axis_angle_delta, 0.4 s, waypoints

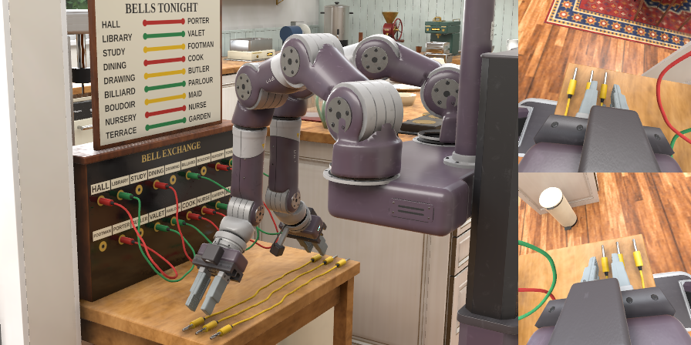R 385 -229 39, 1 -71 -71, -100 -1 -1, 27. L 384 226 42, -1 71 -70, 100 1 -1, 27. Base. Camera -532 1380 646, 55 -81 -22, -83 -56 1

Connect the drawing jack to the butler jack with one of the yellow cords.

right position: 0.3 0.0 -2.0; rotation: 0.63 -0.61 0.48 0.2
left position: 0.4 0.0 -2.1; rotation: 0.80 -0.60 0.08 0.4
base: 0.0 0.0 0.0
